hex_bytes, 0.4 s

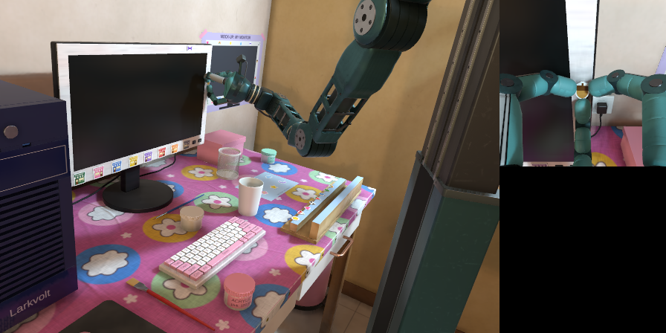R -115 205 1250, -85 -1 53, 46 50 74, 16, tips 0 -17 136, 14 8 136, -15 8 136. Base. Camera 548, 4 36 93, 99 -11 0

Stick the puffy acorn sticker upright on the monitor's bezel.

80980082B80A812814FDC800800800800800800800800800800800800
